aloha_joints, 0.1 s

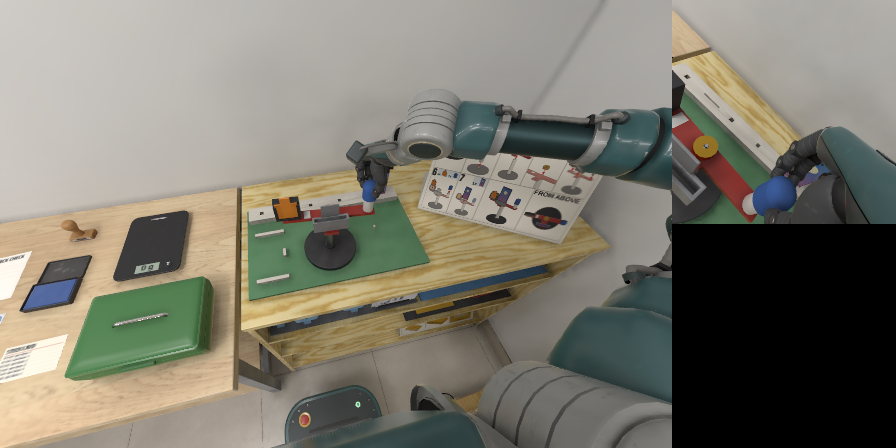R joints 113 66 -112 125 68 -62 56, 492 -185 242, -3 -1 -100, 98 17 -3, 23, tips 14 26 124, 25 65 125, 5 63 125, -10 41 60, -21 40 54. Torso joints 800. Base. Head -13 53. Camera 123 -22 633, 58 -13 -80, -22 -97 0
[1.966, 1.150, -1.959, 2.183, 1.183, -1.074, 0.978, 0.23, 0.014, 0.026, 0.124, 0.025, 0.065, 0.125, 0.005, 0.063, 0.125, -0.010, 0.041, 0.060, -0.021, 0.040, 0.054, 0.800, 0.000, 0.000, 0.000, -0.226, 0.926]

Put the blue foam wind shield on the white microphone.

[1.945, 1.148, -1.967, 2.182, 1.158, -1.059, 0.990, 0.08, 0.020, 0.066, 0.107, 0.021, 0.043, 0.117, 0.005, 0.045, 0.116, -0.010, 0.041, 0.057, -0.021, 0.040, 0.052, 0.800, 0.000, 0.000, 0.000, -0.225, 0.926]
